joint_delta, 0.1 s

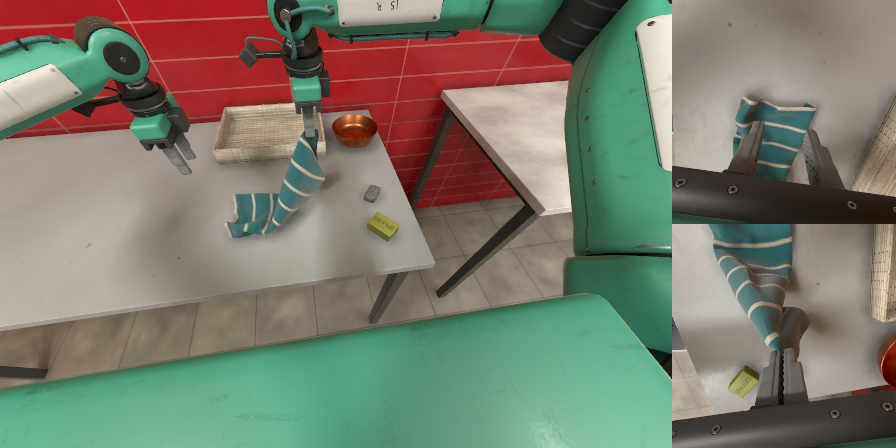R joints 116 18 -106 90 -68 82 -24, 599 -21 251, 6 0 -100, 100 1 6, 2. L joints 99 49 -89 102 97 -96 -36, 585 258 207, 1 0 -100, 100 2 1, 40. Torso joints 570. Base. Head -9 54. Camera 127 -9 550, 57 -9 -82, -15 -99 0

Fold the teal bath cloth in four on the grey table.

R489517492510494498492498 L498487493501498510513500 T499 B500500500 E500500
